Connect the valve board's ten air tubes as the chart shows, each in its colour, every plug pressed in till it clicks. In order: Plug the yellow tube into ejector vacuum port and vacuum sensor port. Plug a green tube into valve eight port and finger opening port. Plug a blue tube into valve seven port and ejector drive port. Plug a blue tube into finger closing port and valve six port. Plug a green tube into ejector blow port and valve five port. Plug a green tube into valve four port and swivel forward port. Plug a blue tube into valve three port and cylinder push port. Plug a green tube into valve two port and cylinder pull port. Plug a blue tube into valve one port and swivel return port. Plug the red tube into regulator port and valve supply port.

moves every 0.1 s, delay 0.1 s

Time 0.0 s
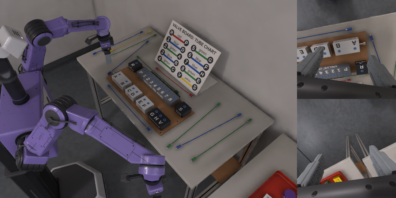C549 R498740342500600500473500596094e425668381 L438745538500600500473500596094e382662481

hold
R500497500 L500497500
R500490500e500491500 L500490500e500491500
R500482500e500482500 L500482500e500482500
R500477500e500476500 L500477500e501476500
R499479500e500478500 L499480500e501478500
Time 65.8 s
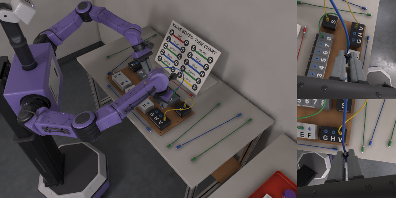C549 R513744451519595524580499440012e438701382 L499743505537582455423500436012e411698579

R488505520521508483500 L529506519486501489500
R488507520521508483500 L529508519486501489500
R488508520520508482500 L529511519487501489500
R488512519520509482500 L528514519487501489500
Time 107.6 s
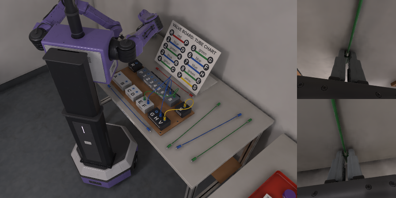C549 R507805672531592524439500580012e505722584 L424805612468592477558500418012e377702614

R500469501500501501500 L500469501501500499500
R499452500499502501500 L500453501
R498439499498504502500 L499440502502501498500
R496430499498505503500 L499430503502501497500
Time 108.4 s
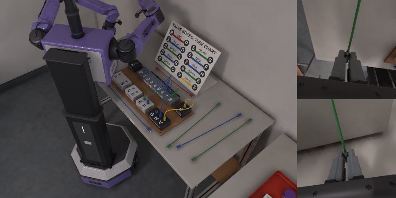C549 R505772673528594518447500585012e505705582 L424772615473595482557500418012e366681609

R486433499494517511500 L496433519507503490500
R483444500494520513500 L495444524508503489500
R480457500494522514500 L495456528508503488500
R479467500494522515500 L495467530508503487500
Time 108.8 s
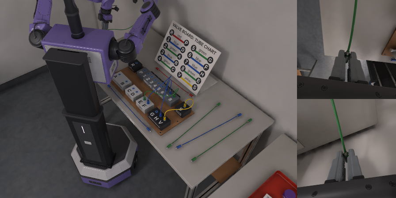C549 R501754673519598508464500593012e497700585 L423754621483598489554500416012e356673605

R478474500495522515500 L495474531508504487500
R478480500496522516500 L495480532509504487500
R478484500497522516500 L494483532509504487500
R478487500498523516500 L494486533509504486500e471500498
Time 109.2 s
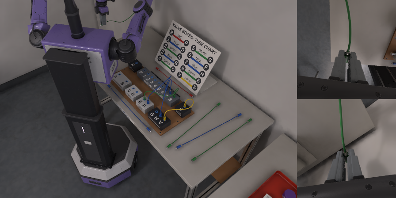C549 R495747673504600501486500599012e486703589 L421747630496600498551500414012e346672605

R478489500499523516500e487507504 L494488533508503486500
R478491500500523516500e508497497 L494490533508503486500
R478493499501522516500 L494492533508503486500
R479493499502522516500 L495494533508503486500
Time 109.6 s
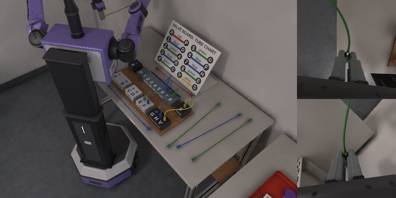C549 R488744673488599501509500600012e485704590 L419744640511599506548500412012e338672605

R479494499503522516500 L495495533508504486500
R478494500504522516500 L494496533508504486500
R479496500505521515500 L494497532508504486500
R480497500505520514500 L494498529507503487500
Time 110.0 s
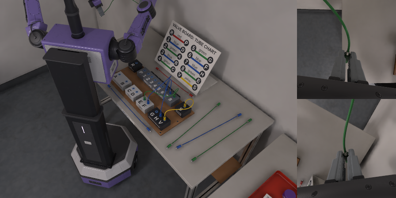C549 R482743673474596508531500595012e497701585 L418743650525596513544500410012e330677606

R485497499504516511500 L496499523505502490500
R490498499 L497499514
R495498499502505504500
hold
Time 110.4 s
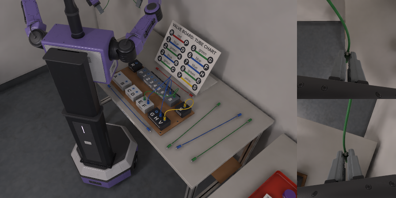C549 R478743673467593516544500590012e505702581 L417743656533593516543500410012e326680607

hold
R500500500 L500500500
hold
hold
B500500499
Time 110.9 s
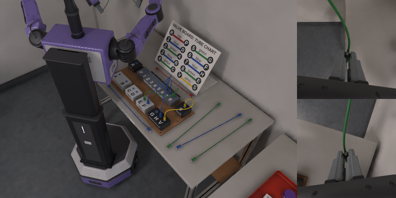C549 R478742673467593516544500590012e505702581 L417743656534593516543500410012e326680607

B498500496
B495500488
B490500480
R502499498 B486500472
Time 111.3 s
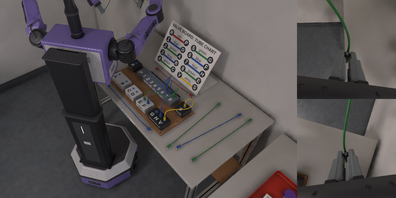C549 R483743669467593517547500588012e507702575 L421743654534593515540500408012e328680608

L502499498 B481500465
B478501458
R500499498 B474501451
B471501445
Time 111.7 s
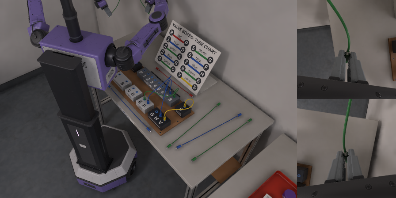C549 R500743648470593522559500581012e511702553 L437743642536593510527500404012e338680609

R501499498 L501499498 B467501439
B464501432
B462502426
R500499498 B461502421
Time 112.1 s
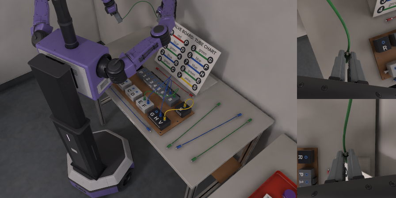C549 R519743614475593527573500568012e511702518 L455743620537593503508500400012e352680606

B460502417
L500500500 B458502416
L500500500500501499500 B457503412
B457503410
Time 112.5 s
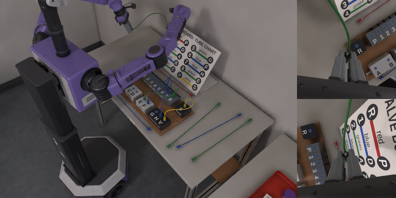C549 R532743568482593532587500549012e502702477 L472743589537593494484500401012e369680600

L499499499 B458503410
B459503414
L499500501500500500500 B460503415
B461503419
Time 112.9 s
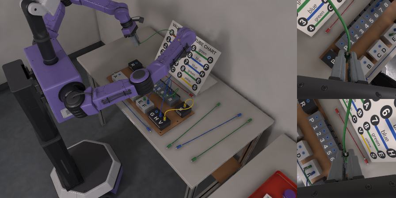C549 R535743519490593536597500526012e483702438 L481743554535593485460500408012e384680591

B463502423
B466502429
B469502434
B472502440
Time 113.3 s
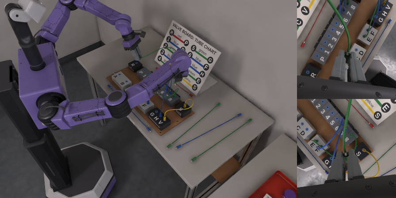C549 R527742479498593537600500506012e461702411 L482742524531593479442500418012e394680580

L501500502 B476501448
R500500502 L500500502 B480501457
B484501465
B488501473
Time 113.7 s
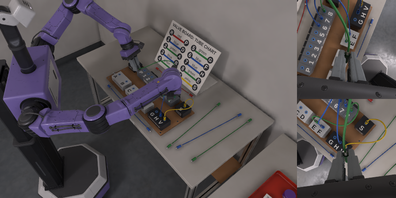C549 R519742456503593537600500494012e444702396 L479742506528593475433500426012e399680572

R501500502 L500501502 B492501481
R501500502
L500501502
L501500502
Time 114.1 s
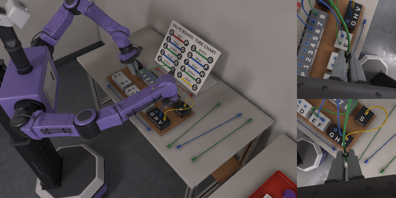C549 R516742451504593537600500491012e440702393 L478743502527593474430500428012e400680571

hold
hold
R499500500
L499500499500499500500
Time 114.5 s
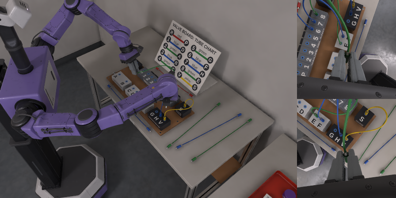C549 R516742451504593537600500490012e440702393 L479743502527593474430500428012e401680571

hold
L500500501
hold
hold
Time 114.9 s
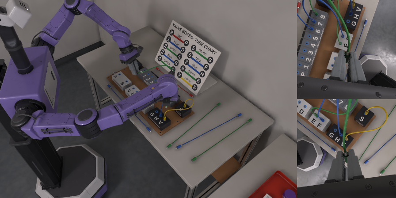C549 R516743451504593537600500490012e440702393 L479743502527593474431500428012e401680571

hold
R497500503503504500500 L504500504498501498500 B500500500
R495500507506509499500 L509500509496501495500
R492500511510514498500 L514500514493502493500
R490500514513517497500 L517500517491502491500
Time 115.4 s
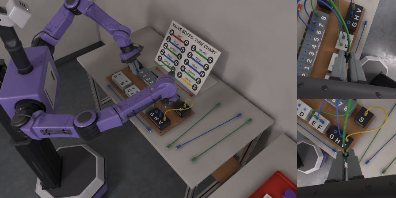C549 R515743452507591540599500484012e439703389 L481743504530591471430500429012e400682573

R488500515514519497500 L519500520490503490500
R487500516515520496500 L520501521489503489500
R487501516515521495500 L521503522489503489500
R487501516515521494500 L522503522489503489500
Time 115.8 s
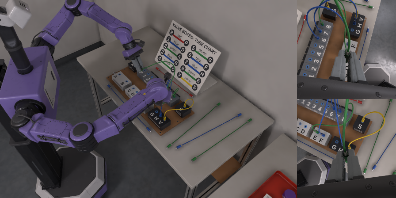C549 R512743457520584550593499465012e436706378 L487743510538584461428500431012e398688580

R486503516515522493500 L522504522489503489500
R486504516515521493500 L522505522489503489500
R486505516514521492500 L521507522488503489500
R486507517514521491500 L521508522488503489500
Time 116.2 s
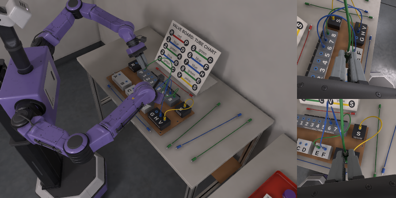C549 R508744461537575555583499445012e432710369 L493744516545574450425500433012e396696585

R486509517513521490500 L521510522488503489500
R486511517513521490500 L521511522488503490500
R485513517512521489500 L522514522488503490500
R485517517512521489500 L522517522488503490500
